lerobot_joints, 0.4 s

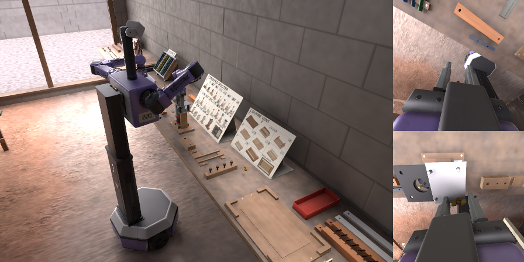R joints 122 9 62 105 97 76 -122, 396 31 244, 0 -1 -100, 3 -100 1, 43. L joints 84 111 97 121 -52 -110 55, 328 500 253, 0 0 -100, 18 -98 0, 34. Torso joints 810. Base. Camera -543 -1534 1131, 48 70 -52, 82 -57 -1
{"right_j1.pos": 122.1, "right_j2.pos": 9.2, "right_j3.pos": 62.3, "right_j4.pos": 104.9, "right_j5.pos": 97.2, "right_j6.pos": 75.7, "right_j7.pos": -121.9, "right_grip.pos": 45, "left_j1.pos": 84.1, "left_j2.pos": 111.3, "left_j3.pos": 97.5, "left_j4.pos": 120.9, "left_j5.pos": -51.8, "left_j6.pos": -110.1, "left_j7.pos": 55.5, "left_grip.pos": 36, "t1.pos": 809.9, "forward.pos": 0.0, "left.pos": 0.0, "turn_left.pos": 0.0}

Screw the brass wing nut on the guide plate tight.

{"right_j1.pos": 122.1, "right_j2.pos": 9.3, "right_j3.pos": 62.2, "right_j4.pos": 104.9, "right_j5.pos": 97.2, "right_j6.pos": 75.6, "right_j7.pos": -121.6, "right_grip.pos": 3, "left_j1.pos": 84.1, "left_j2.pos": 111.3, "left_j3.pos": 97.5, "left_j4.pos": 121.0, "left_j5.pos": -51.8, "left_j6.pos": -110.1, "left_j7.pos": 55.5, "left_grip.pos": 36, "t1.pos": 809.9, "forward.pos": 0.0, "left.pos": 0.0, "turn_left.pos": 0.0}
